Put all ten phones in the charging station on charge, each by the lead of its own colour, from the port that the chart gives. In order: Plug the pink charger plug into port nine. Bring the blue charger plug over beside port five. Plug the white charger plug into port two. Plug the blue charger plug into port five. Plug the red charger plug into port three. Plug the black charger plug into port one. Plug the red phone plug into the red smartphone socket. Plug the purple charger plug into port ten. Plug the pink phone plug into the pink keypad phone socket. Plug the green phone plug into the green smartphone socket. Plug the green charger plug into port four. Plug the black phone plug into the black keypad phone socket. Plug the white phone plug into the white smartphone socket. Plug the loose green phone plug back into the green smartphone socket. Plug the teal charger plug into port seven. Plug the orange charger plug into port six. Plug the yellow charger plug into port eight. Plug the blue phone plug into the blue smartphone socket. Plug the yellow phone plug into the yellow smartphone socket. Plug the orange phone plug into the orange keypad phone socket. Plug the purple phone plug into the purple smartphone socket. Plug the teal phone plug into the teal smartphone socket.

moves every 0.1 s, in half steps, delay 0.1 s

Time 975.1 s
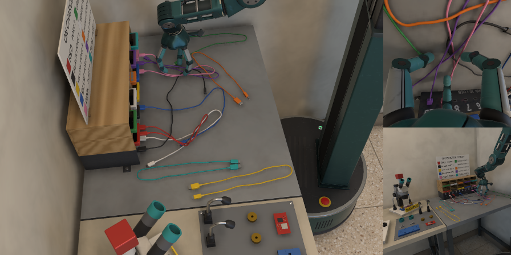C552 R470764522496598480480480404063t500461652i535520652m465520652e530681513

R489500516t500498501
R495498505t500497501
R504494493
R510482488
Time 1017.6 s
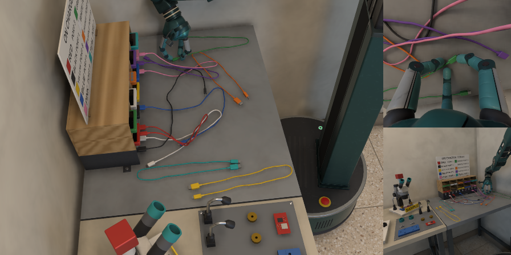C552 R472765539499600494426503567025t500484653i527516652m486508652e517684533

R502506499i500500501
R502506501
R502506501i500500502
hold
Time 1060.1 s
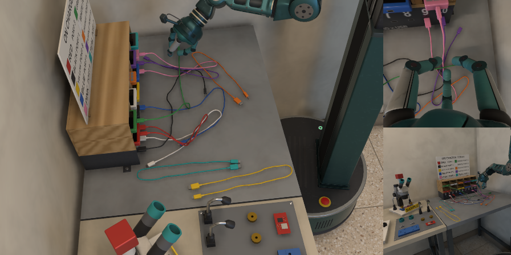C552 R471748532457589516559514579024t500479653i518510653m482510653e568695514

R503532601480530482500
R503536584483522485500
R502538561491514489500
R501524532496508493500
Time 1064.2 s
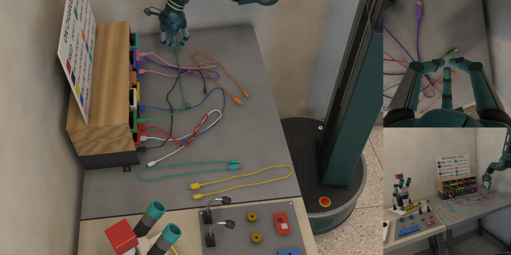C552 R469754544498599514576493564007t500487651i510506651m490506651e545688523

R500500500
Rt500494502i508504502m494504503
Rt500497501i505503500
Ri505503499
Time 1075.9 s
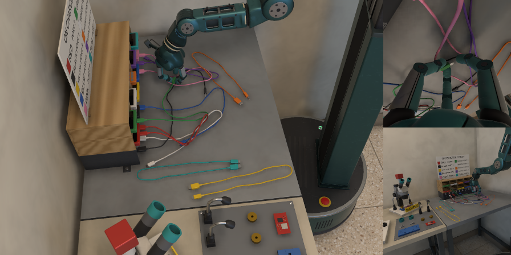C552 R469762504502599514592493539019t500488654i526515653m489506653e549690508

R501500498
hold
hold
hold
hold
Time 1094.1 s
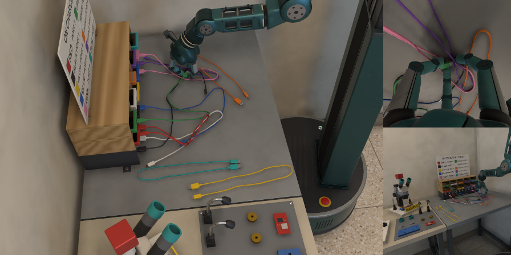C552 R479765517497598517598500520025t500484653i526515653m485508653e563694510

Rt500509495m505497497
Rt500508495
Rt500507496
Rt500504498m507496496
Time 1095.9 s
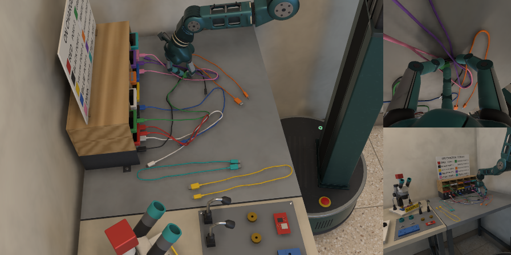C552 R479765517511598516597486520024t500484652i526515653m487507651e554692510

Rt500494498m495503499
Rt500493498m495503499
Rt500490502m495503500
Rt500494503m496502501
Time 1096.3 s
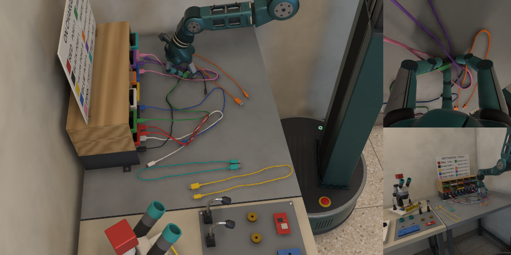C552 R479766517511598516597486520032t500478648i526515653m481511650e554692510

Rt500496504m498501502
hold
Rt500497503
hold
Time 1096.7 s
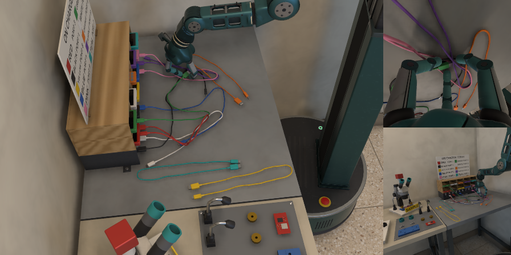C552 R479766517511598516597486520033t500479651i526515653m479512652e554692510

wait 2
Rt500505502m505497501
hold
Rt500506501
Rm506497499
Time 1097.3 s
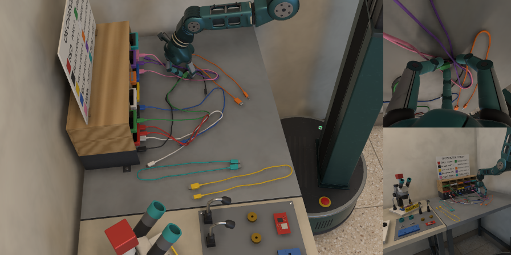C552 R478765517510598516597487520027t500484653i526515653m483510654e554692510

Rt500506500m506496499
Rt500507500
Rt500508499m507496499
Rt500509497m508495497
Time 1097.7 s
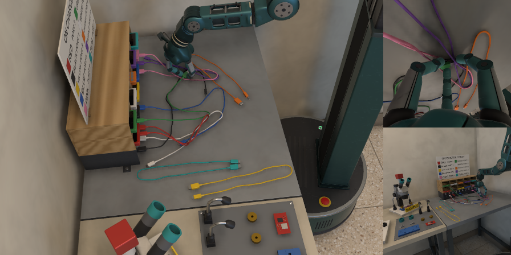C552 R478765517510598515597487520025t500486654i526515653m484509655e554692510

Rt500508495m510494495
Rt500507495
hold
hold
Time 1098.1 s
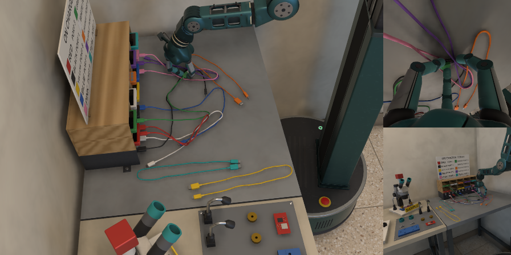C552 R478765517510598515597487520024t500486652i526515653m485509654e554692510

hold
R506504502
R506500502
R502498499
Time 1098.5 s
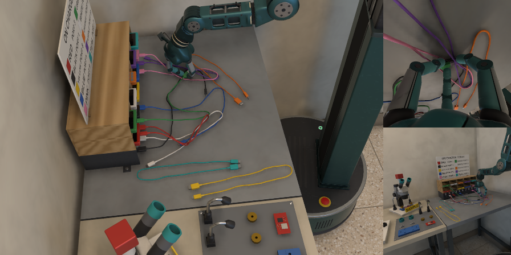C552 R479765517511598515597486520021t500488651i526515653m487507653e554692510

R501498496
R498494493
R496490493
R496486493
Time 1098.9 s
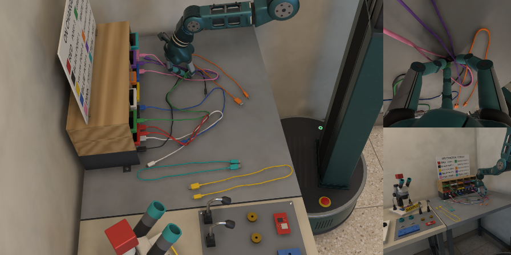C552 R478764516511598516597486520021t500489651i526515653m487508653e554692510

R496482493
R496478493
R498476493
R497484495
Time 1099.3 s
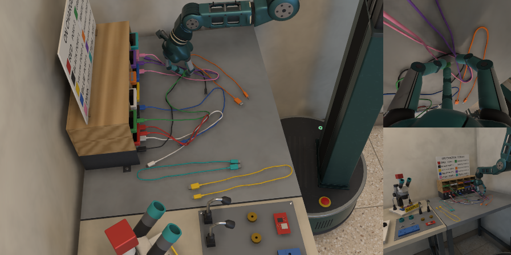C552 R478760514511598516597486520021t500489651i526515653m487508653e554692510

R501494498
hold
R500500500
hold
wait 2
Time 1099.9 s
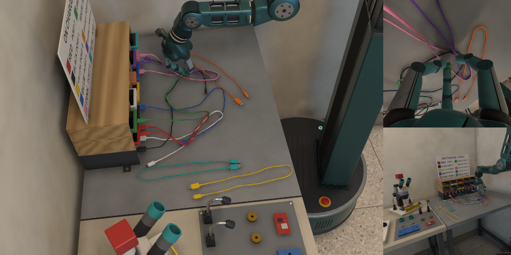C552 R478759514511598516597486520021t500489651i526515653m487508653e554692509

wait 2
R496498476500486500500
R493498452500472500500
R490496439500466500500
R492498440500468500500
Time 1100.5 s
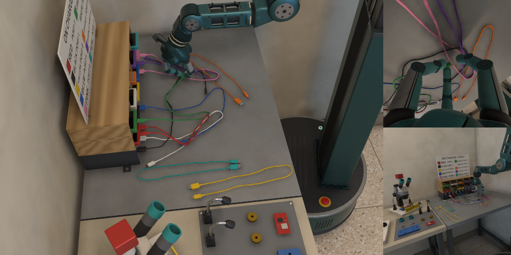C552 R476758504508598518591486538021t500489651i526515653m487508653e553692508

R494500446500472500500
R500502454498474499500
R503504459498476499500
R506508464500478500500
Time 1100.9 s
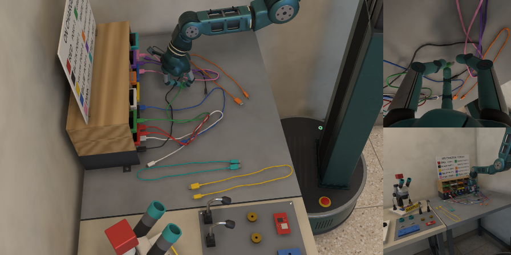C552 R476759495505598519583485555021t500489651i526515653m487508653e552691505

R512518489
R517530515498496499500
R514532525
R509524521
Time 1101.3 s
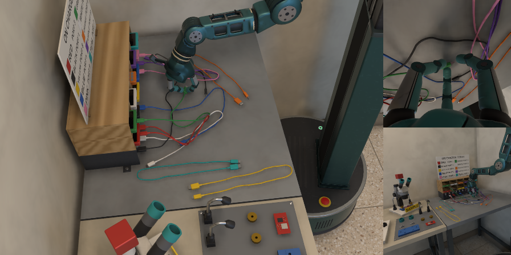C552 R479764496504598519580485558020t500489651i526515653m487508653e554692506

R504516514
R502510507
hold
Rt500494503
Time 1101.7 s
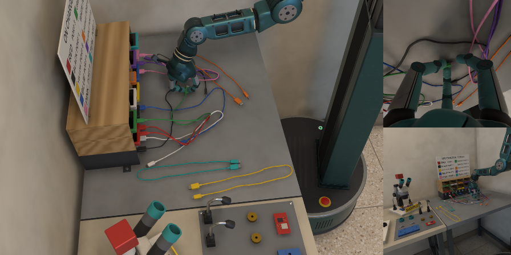C552 R479765497504598518580486558020t500489651i526515653m487507653e554692506

Rt500491504
Rt500490504
hold
R501508502502500501500t500498501
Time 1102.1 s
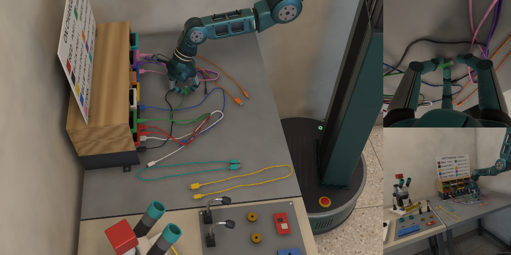C552 R479765498504598518580486558023t500482654i526515653m489506652e554692506

Rt500501500
R499508502t500505498
Rt500508497
Rt500511496
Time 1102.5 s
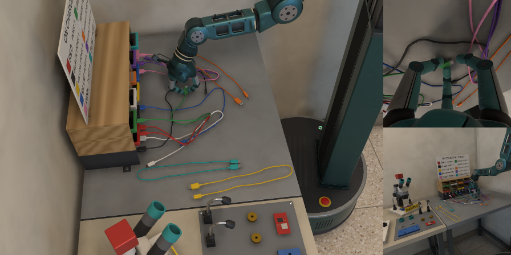C552 R479765498504598518581486558023t500483654i526515653m489506652e555692506

R499506502t500513494
R502504501t500514494
R502504501t500513493
Rt500510495
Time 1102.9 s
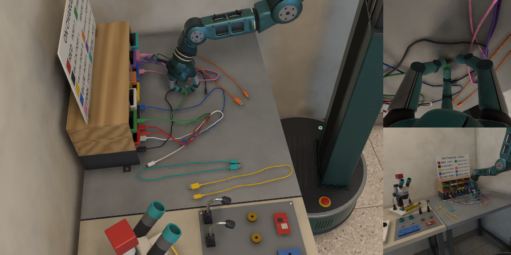C552 R479765498504598519580486558020t500490651i526515653m487507653e555692506

Rt500506497
hold
hold
Rt500494499m495503500
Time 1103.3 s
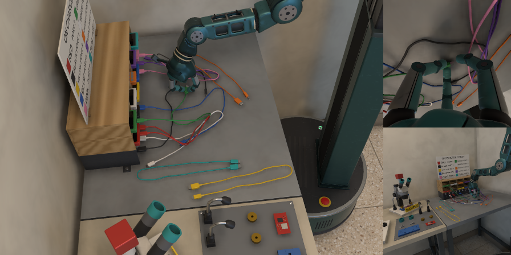C552 R479765498504598519580486558020t500490651i526515653m487508653e554692506

hold
Rt500494499m495503500
Rt500494499m495503500
Rt500494499m496502500
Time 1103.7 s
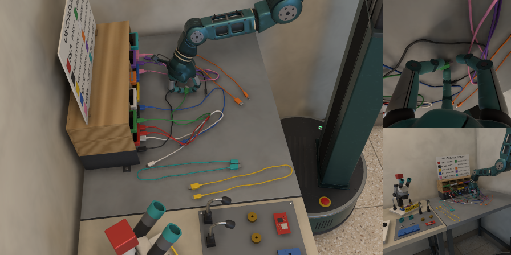C552 R479766498504598519580486558029t500483649i526515653m482510653e555692506

Rt500494501m499501501
Rt500497502m501500500
Rt500498503
hold
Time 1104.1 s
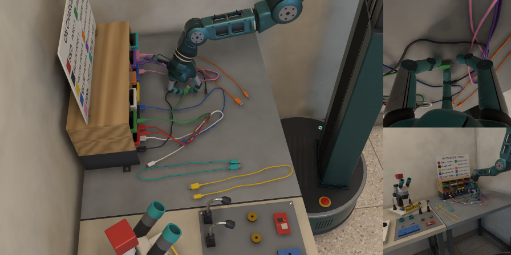C552 R479766498504598519581486558033t500477651i526515653m481511653e555692506

hold
Rt500500501
Rt500500501
R500498500t500500501
R500492500t500499501
R500480500
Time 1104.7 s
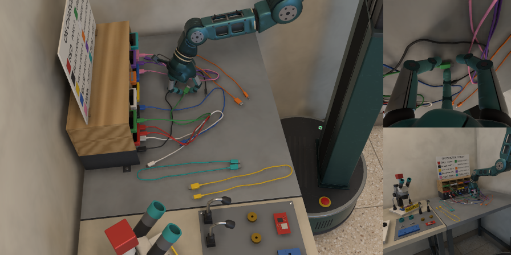C552 R479765498504598519581486558033t500478652i526515653m481511653e555692506

R502464494t500499500
R501456488
R501468488
hold
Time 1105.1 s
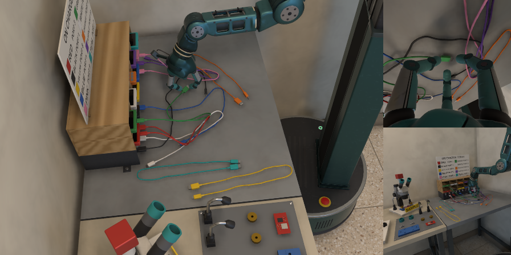C552 R479757496504598519581486558034t500477653i526515653m481511653e556693506

hold
hold
hold
hold
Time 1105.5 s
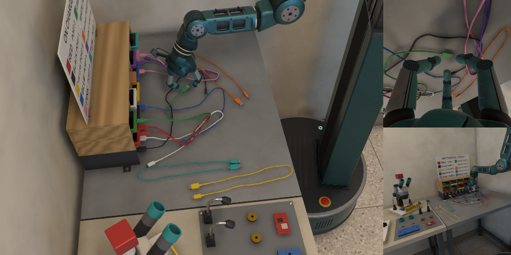C552 R479757496504598519580486558034t500476653i526515653m481511653e556693506

hold
hold
hold
hold
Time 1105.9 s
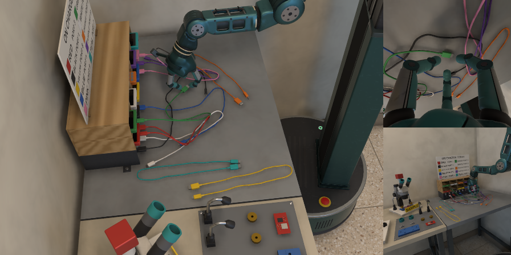C552 R479757496504598519581486558034t500476653i526515653m481511653e556693506

hold
hold
hold
hold
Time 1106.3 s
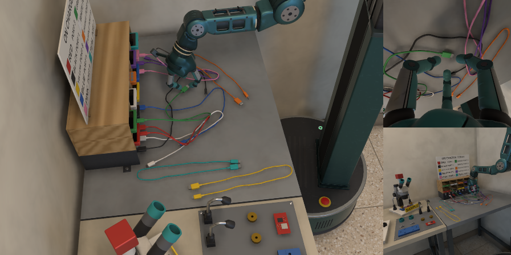C552 R479757496504598519581486558034t500476653i526515653m481511653e556693506

R497496497510480503500t500505500i494496499m504497500
R494494492521462508500i489494499
R498496491528448510500t500505500i488493499m505497500
R502498494532442511500t500505500i495497500
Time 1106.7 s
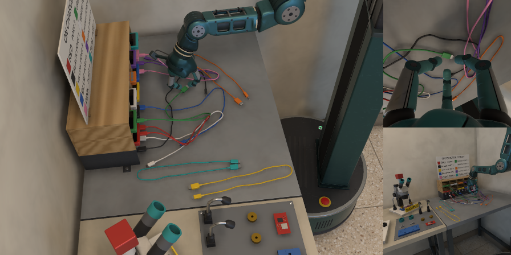C552 R478756495494595531566481573020t500481653i517510653m485509653e558693505

R505500497532438511500i496497500
R503500497532438511500t500504498i495497497m506497497
R504502499533438509500t500501500i498499500m501500500
R502502501535440510500
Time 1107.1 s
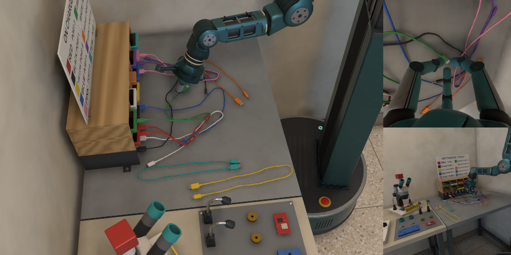C552 R478756495472586543535467588010t500486652i512507651m489506651e564694505

R504502499535438510500
R504502499535438510500
R502502501533440507500
R501502502533440507500
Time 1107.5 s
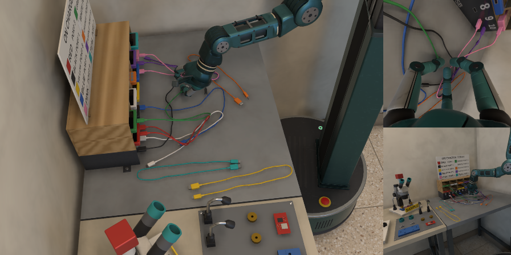C552 R478756495446571545499446584013t500485653i513508653m488507652e571695507

R501502502536438506500
R501500502536438506500
R501500502536438506500
R501502502536440506500
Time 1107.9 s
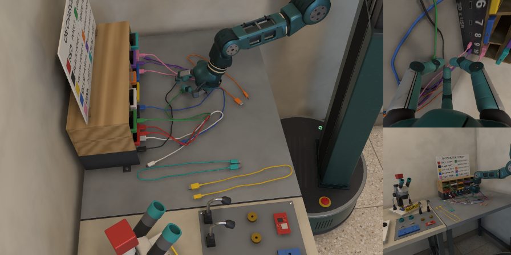C552 R478756495425558532468426560013t500485653i513508653m488507652e577696509

R502502501536440504500
R501500502536438504500
R501500504536440504500
R499500504536440504500
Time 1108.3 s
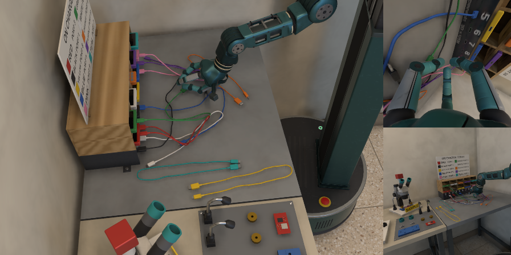C552 R478756495413549506452413515013t500485653i513508653m488507652e581696510

R499500502537438502500
R499498502537438502500
R499498502537440500500
R498498501537440500500
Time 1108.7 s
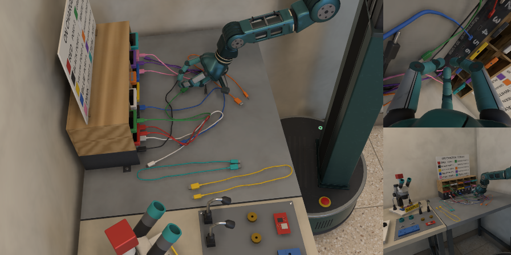C552 R478756495416550480457415470013t500485653i513508653m488507652e582696510

R498498501537440500500
R498498501537440500500
R498498501538440498500
R498498501538440498500
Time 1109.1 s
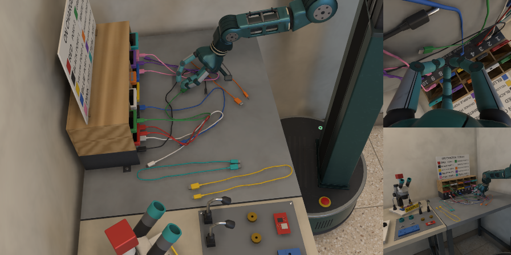C552 R478756495427557462475426437013t500485653i513508653m488507652e579696510

R496498501538440498500
R496498501538440498500
R496498501538440498500
R498498499538440496500
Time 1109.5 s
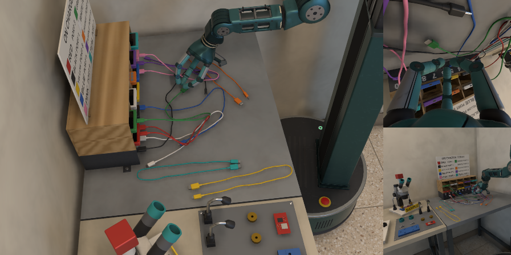C552 R477756495450572451512450414013t500485653i513508653m488507652e574696510

R496498499539440494500
R498498499539440494500
R497498497537440494500
R497498497537440494500
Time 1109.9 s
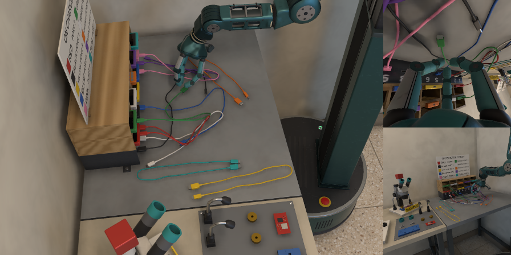C552 R478756495471585456544471415013t500485653i513508653m488507652e566695509

R497498497537442494500
R497498497538442492500
R497498497538442492500
R499498496538440490500
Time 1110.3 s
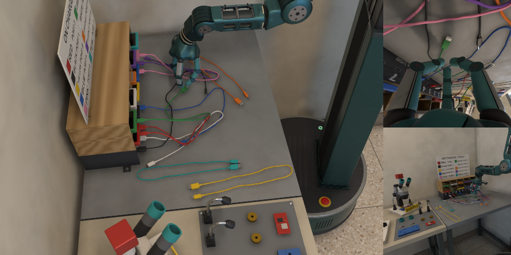C552 R477755494492596473576488436013t500485653i513508653m488507652e560694507

R499500496536440489500
R497498495536442489500
R496496493534448491500
R492492492527456491500
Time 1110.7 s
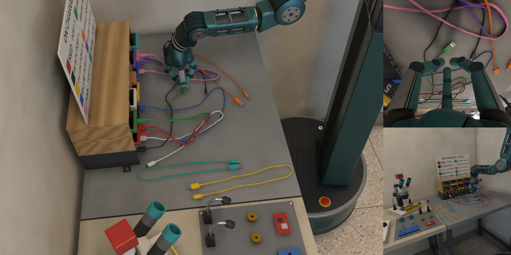C552 R477755494506600500596494472013t500485653i513508653m488507652e554692504

R495494495516476494500
hold
R500500500500498500500
R500500500
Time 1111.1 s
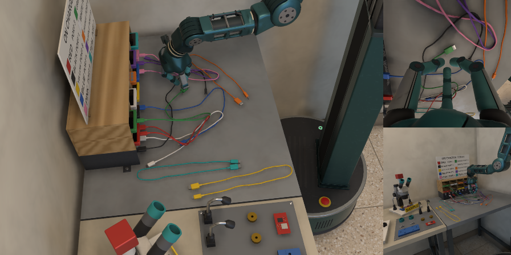C552 R476754494509599511599493486013t500485653i513508653m488507652e552691502

hold
Ri505503499
hold
hold
